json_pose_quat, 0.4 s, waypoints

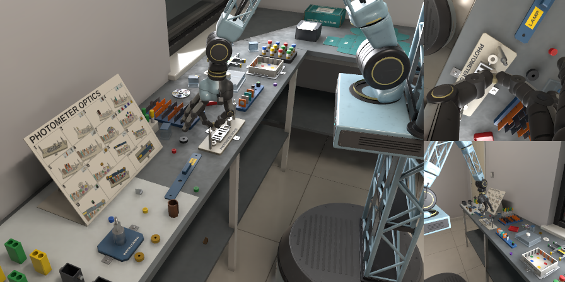R 571 111 103, 7 1 -100, 94 33 7, 2, tips 0 -14 175, 30 100 175, 0 12 178, -30 100 175. Base. Camera 255 1297 888, 22 -79 -58, -97 -25 -1
{"arm": {"position": [0.571, 0.111, 0.103], "rotation": [0.023, 0.576, 0.817, 0.025], "gripper": 0.002, "thumb": [0.000, -0.014, 0.175], "index": [0.030, 0.100, 0.175], "middle": [0.000, 0.012, 0.178], "ring": [-0.030, 0.100, 0.175]}, "base": [0.000, 0.000, 0.000]}

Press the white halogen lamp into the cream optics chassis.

{"arm": {"position": [0.571, 0.115, 0.068], "rotation": [0.025, 0.575, 0.817, 0.027], "gripper": 0.000, "thumb": [0.000, 0.009, 0.164], "index": [0.030, 0.099, 0.175], "middle": [0.000, -0.022, 0.159], "ring": [-0.030, 0.099, 0.175]}}
